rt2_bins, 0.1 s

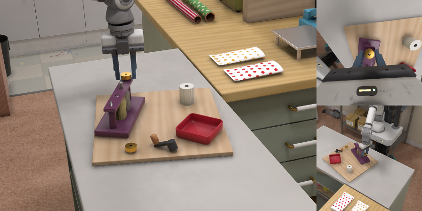R 602 170 111, 1 0 -100, 97 -26 1, 34. Camera 299 -1129 708, 26 85 -47, 95 -31 -4

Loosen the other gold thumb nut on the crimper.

0 128 128 128 128 128 86 177
